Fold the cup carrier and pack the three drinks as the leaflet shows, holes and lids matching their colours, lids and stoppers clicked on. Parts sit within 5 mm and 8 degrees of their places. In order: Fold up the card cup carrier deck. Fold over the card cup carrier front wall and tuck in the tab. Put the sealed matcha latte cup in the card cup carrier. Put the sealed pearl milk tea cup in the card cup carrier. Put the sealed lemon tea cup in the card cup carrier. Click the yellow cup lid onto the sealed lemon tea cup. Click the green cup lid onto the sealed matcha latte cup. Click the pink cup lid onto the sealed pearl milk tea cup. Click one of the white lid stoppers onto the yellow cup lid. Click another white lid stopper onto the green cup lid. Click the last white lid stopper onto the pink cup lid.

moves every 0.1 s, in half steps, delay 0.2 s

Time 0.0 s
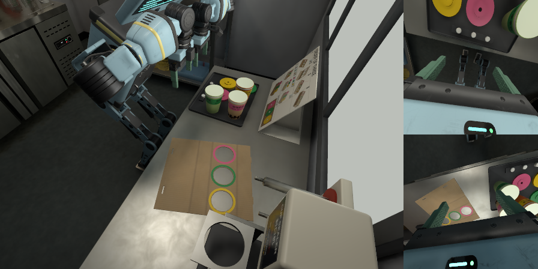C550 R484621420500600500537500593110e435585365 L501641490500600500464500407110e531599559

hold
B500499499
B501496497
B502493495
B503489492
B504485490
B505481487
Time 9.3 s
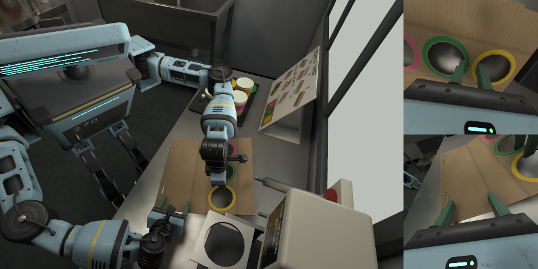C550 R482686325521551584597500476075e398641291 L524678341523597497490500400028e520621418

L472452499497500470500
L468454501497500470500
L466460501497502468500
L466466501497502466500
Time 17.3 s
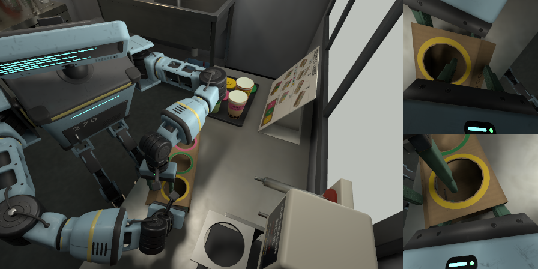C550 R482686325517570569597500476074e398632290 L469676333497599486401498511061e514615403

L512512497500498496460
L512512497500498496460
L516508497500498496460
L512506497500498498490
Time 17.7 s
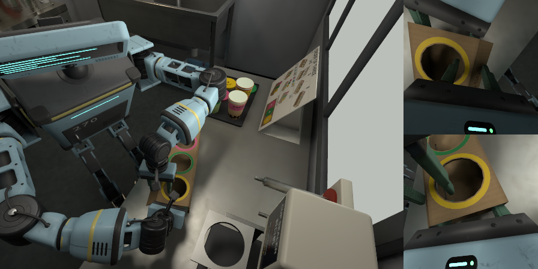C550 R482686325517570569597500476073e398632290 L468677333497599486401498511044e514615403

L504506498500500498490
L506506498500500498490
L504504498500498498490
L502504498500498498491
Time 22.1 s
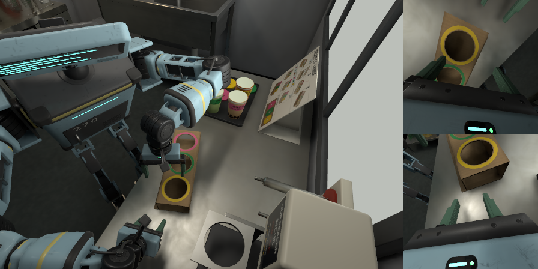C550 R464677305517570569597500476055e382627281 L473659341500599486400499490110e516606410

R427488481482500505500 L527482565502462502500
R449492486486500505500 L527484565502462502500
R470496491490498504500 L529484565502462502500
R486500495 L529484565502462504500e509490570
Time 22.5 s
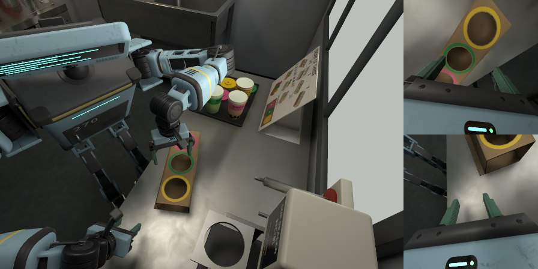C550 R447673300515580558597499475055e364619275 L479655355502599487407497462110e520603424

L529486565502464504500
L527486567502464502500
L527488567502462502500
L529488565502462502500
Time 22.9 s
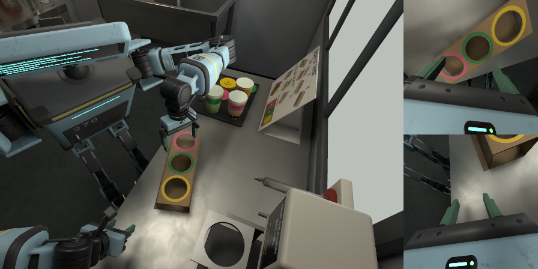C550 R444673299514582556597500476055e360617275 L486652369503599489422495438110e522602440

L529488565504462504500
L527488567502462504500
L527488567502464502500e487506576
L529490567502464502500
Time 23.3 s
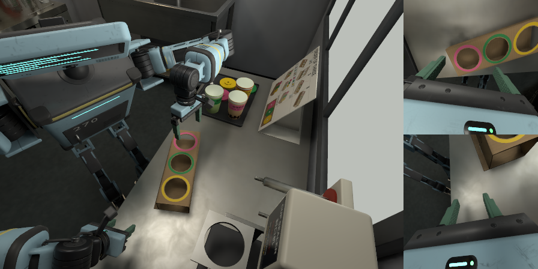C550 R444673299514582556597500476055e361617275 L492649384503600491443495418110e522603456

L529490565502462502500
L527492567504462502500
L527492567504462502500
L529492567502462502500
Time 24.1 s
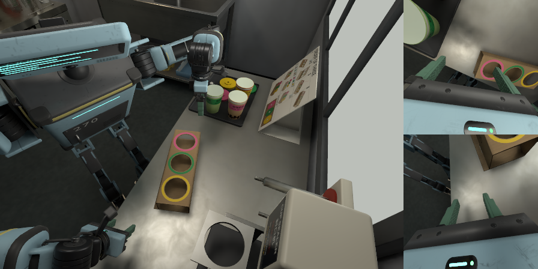C550 R444673299514582556597500476055e361617275 L504645414504600496498496400110e513612487

L529496567502462502500
L527498567502462502500
L527500567502462502500
L527502567502462502500
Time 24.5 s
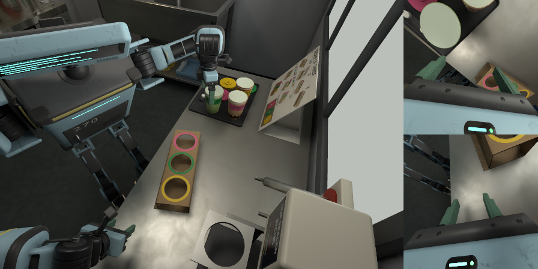C550 R444673299514582556597500476055e361618275 L509644427502600497523496403110e505619499

Re498500500 L527504567502462502500e456510540
Re498500500 L527514563504464502500e452500542
Re498500500 L524522557502466502500e452494538
L515528535502478500500e461492528
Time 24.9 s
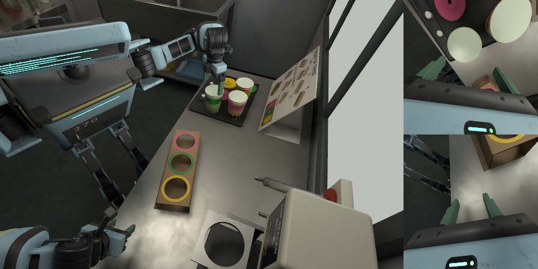C550 R444673299514582556597500476055e361618275 L516645443501600499553498415110e496624508

Re500492500 L505528512e479488515
L500518500500498500500
L500506500
hold
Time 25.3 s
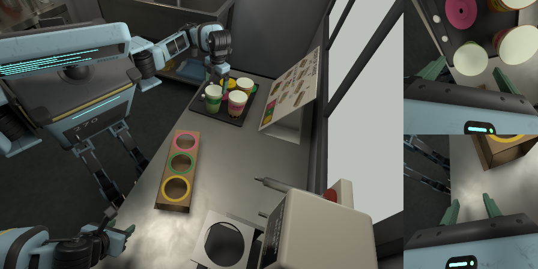C550 R444673299514582556597500476055e361617275 L518650449500600500563500423110e488622514

hold
L500504498
L498512496e498494500
L498528498e490488506
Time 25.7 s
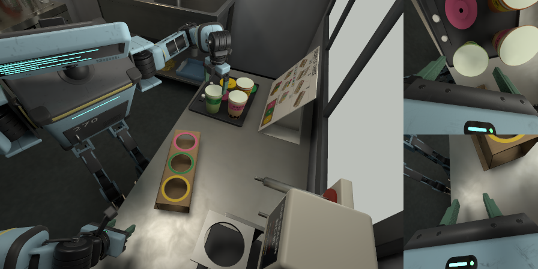C550 R444673299514582556597500476055e361617275 L518651449500600500564499423110e487622514

L498542500e486488507
L500542500
L500534500
L500520500
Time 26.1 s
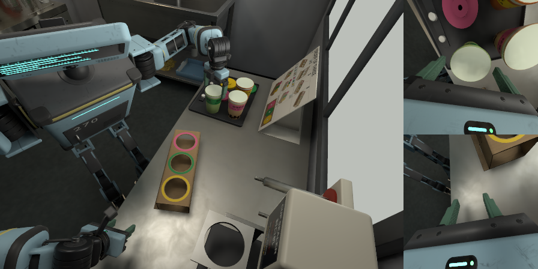C550 R444673299514582556597500476055e361617275 L518656449500600500564500423110e486620516

hold
hold
hold
L500500500500500500460
L500500500500500500460
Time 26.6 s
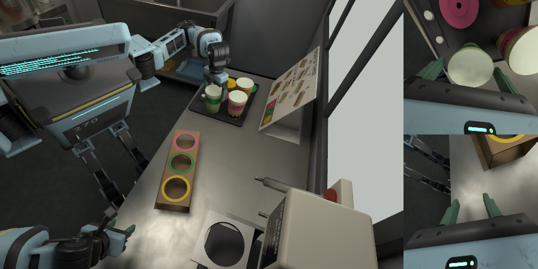C550 R444673299514582556597500476055e361617275 L518661449500600500564500423110e484620516

L500500500500500500460
L500500500502500500460
L500500500500500500490
L500500502500500500490
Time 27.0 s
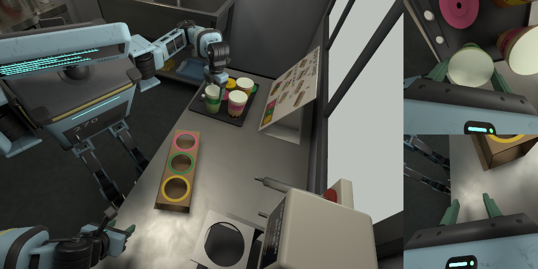C550 R444673299514582556597500476055e361617275 L518661449500600500564500423087e484620516

L500488500500500500490
L500470500
L495452486
L482436461
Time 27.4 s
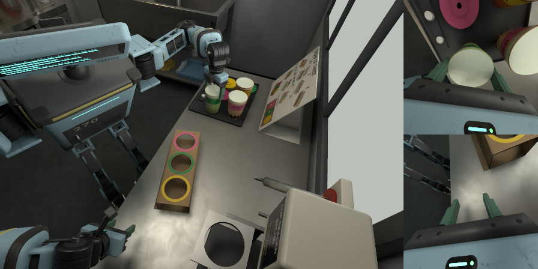C550 R444673299514582556597500476055e361617275 L518661449500600500564500423086e484620516

L467436437500498500500
L455450418
L452462406500498500500
L450468402500498500500
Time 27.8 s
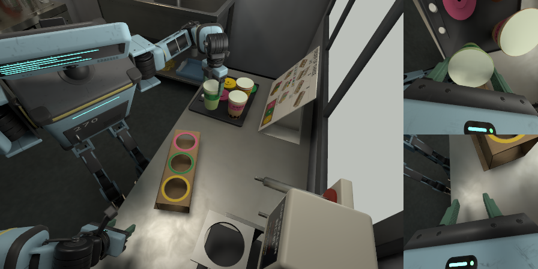C550 R444673299514582556597500476055e361617275 L514649442500600500564500423086e493619511

L448474402500498500500e578492395
L448476400498496500500e571486387
L450476400e561482380
L452480400500498500500e549476376
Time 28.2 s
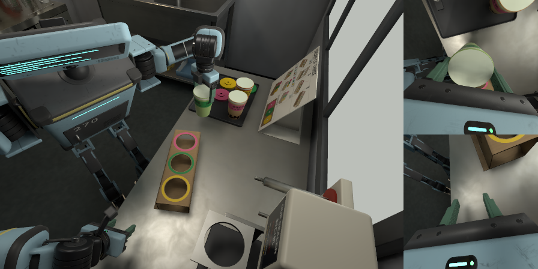C550 R444673299514582556597500476055e361617275 L505643424500600500565500424086e511618491

L452482398500498500500e535466375
L454484398500498500500e521452387
L456486398500498500500e509448392
L460488396498496500500e499456390
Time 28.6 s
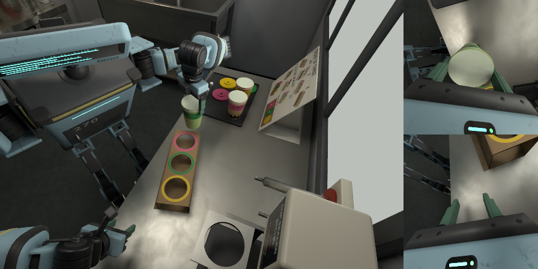C550 R444673299514582556597500476055e361617275 L493638399500600500567500426086e522612463

L464494394e493470392
L470500393498498500500e482462399
L484508401500498498500e481470417
L504516416498498498500
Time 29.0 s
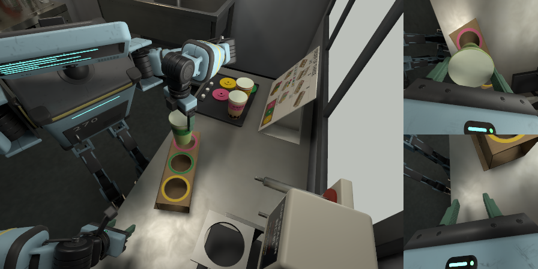C550 R444673299514582556597500476055e361617275 L485636379500600500569500427086e523603439

L515526441498498500500
L513528473
L506520494
L502508502
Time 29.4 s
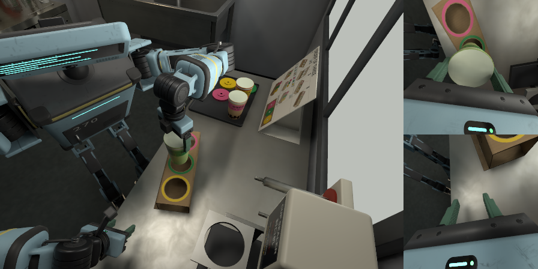C550 R444673299514582556597500476055e361617275 L483640358500600500570500429086e519601424

hold
hold
hold
L502512506500502500500
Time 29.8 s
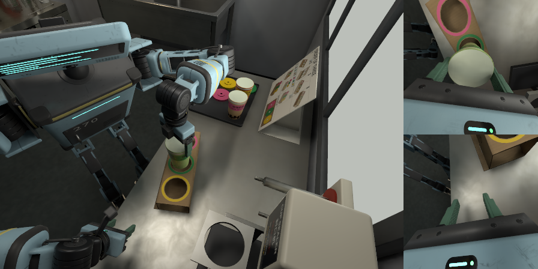C550 R444673299514582556597500476055e361617275 L484643357500600500570500429086e520603423

L502530510
L502548508
L500558504
L498556502
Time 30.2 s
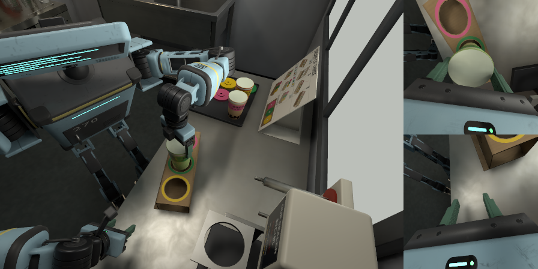C550 R444673299514582556597500476055e361617275 L484648359500600500569500428086e521605425

L498546502
L500532500e504510502
L500522500
hold
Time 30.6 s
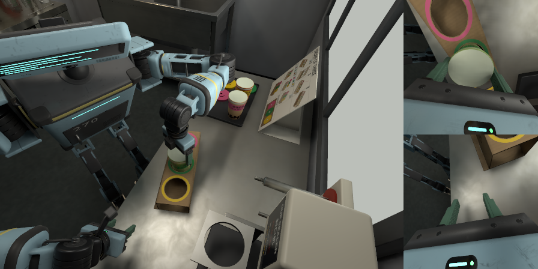C550 R444673299514582556597500476055e361617275 L484660359500600500570500428086e522611425

hold
hold
L500506500500500500523
L500504500
L500500500
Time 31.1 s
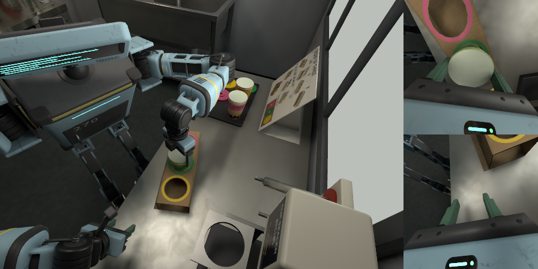C550 R444673299514582556597500476055e361617275 L484661359500600500570500428086e522612425

L498494500
L498476500
L502454504
L519442523500502500500
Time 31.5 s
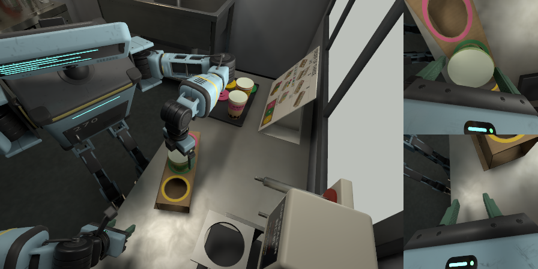C550 R444673299514582556597500476055e361617275 L484662359500600500570500428109e522612425

L538442548
L553452570502502500500
L561466583502502500500e508496596
L564476587500502500500e504504606
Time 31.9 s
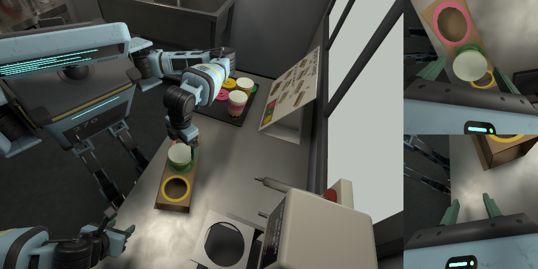C550 R444673299514582556597500476055e361617275 L488650364500600499569499427109e523607432

L566482587500502500500e498510606
L566484587502504500500e492514600
L566486589e484514595
L566490589502502500500
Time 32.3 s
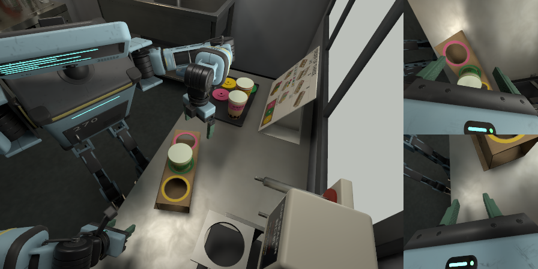C550 R444673299514582556597500476055e361616275 L502644383500600499568499426109e523608454

L566492589502502500500
L568492589
L568496589500502500500
L568498589500504500500
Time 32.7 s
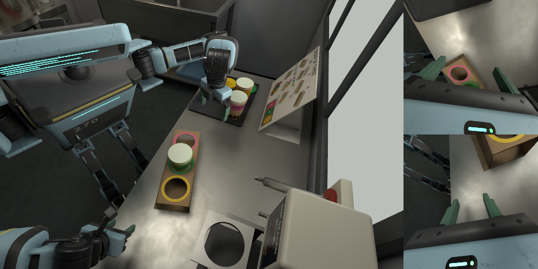C550 R444673299514582556597500476055e361617275 L516642402500600500566500425109e519612474

L566502589
L566506589502502498500
L564510587502502498500
L557520576
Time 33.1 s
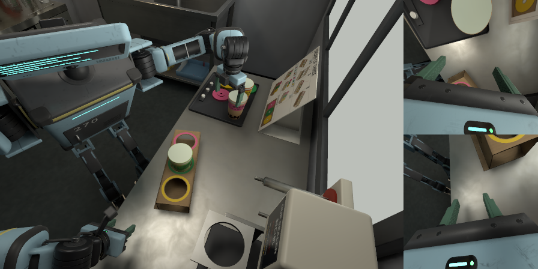C550 R444673299514582556597500476055e361617275 L531641422499600499564500423109e512617489

L547530562502502500500
L529534535
L509532512
L500518500500500498500
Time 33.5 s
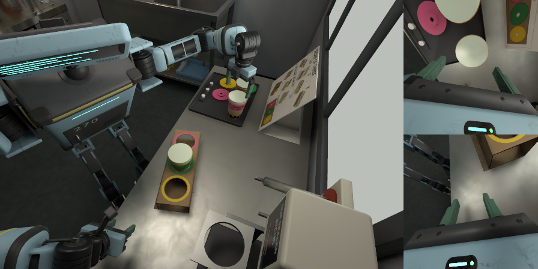C550 R444673299514582556597500476055e361617275 L543645438500600500563500422109e506620498

hold
hold
L500500500
L500502500
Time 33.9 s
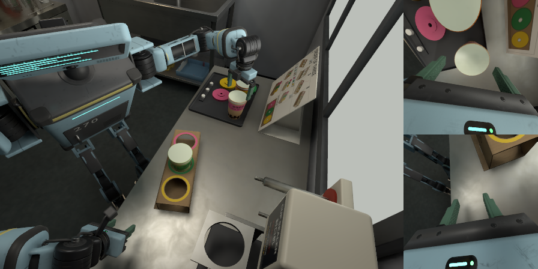C550 R444673299514582556597500476055e361617275 L544650440500600500563500422109e504620500

L502510496
L502520494
L502534496
L500546500
L500544502
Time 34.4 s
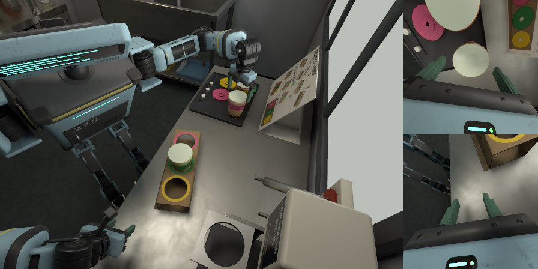C550 R444673299514582556597500476055e361617275 L545652439500600500563500422109e504621500

L500534500
L500518500
hold
L500500500
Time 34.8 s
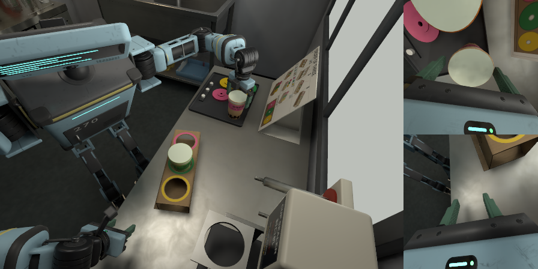C550 R444673299514582556597500476055e361617275 L545661439500600500563500422109e503621501

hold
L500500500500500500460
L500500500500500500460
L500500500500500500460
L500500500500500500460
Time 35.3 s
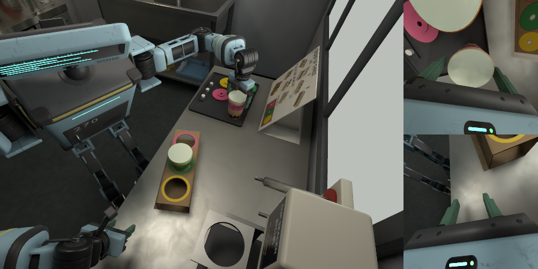C550 R444673299514582556597500476055e361617275 L545661439500600500563500422098e503621501

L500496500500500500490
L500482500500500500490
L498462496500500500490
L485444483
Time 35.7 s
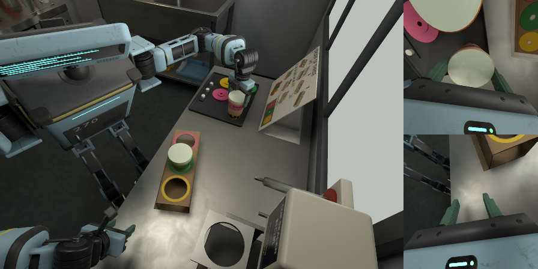C550 R444673299514582556597500476055e361617275 L545661439500600500563500422089e503621501

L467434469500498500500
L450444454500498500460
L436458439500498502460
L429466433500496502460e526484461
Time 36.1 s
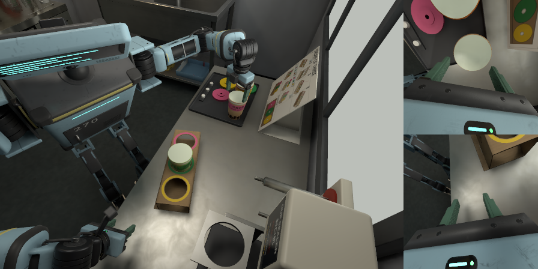C550 R444673299514582556597500476055e361617275 L540649434501600500564500423091e505620499

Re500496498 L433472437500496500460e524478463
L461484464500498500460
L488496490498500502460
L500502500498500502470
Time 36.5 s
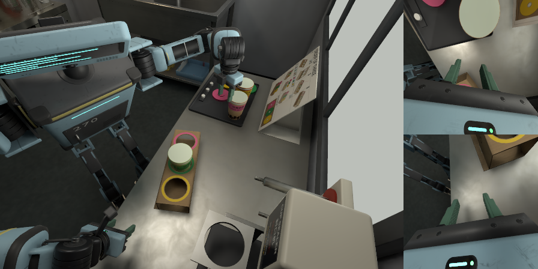C550 R444673299514582556597500476055e361616275 L526642421501600501565500424037e511617491

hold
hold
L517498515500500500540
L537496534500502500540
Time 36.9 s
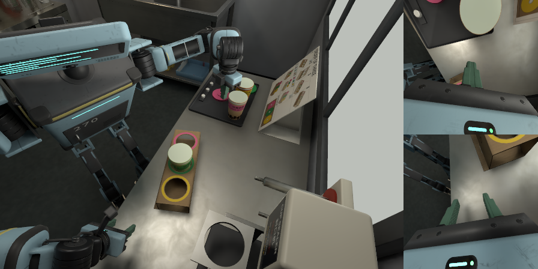C550 R444673299514582556597500476055e361616275 L526642421500600500565500424000e511616490

L556500552500502500540
L569504563500502500540
L568518561502504500540
L554532550502504500540
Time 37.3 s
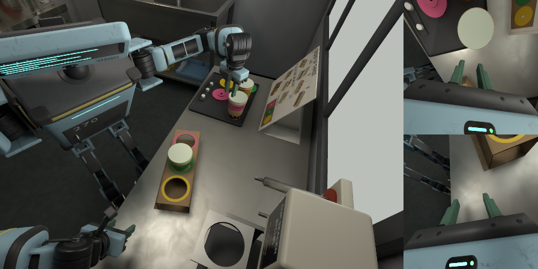C550 R444673299514582556597500476055e361616275 L533642427500600500565500424029e509618494

L531536529500502498540
L512532510500500498538
L500518500
hold
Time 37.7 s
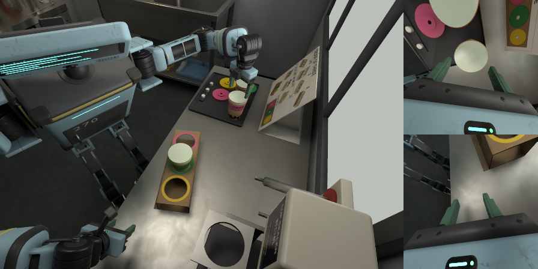C550 R444673299514582556597500476055e361616275 L544648438500600500563500422094e506620498

L500500500
hold
L500502500
L502510500
L504520502
L502534502
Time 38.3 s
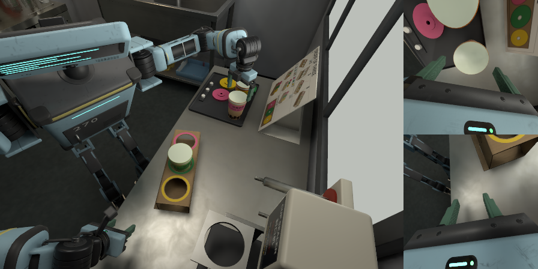C550 R444673299514582556597500476055e361616275 L544650438500600500563500422110e505620499

L500544500
L500544500
L500534500
L500518500
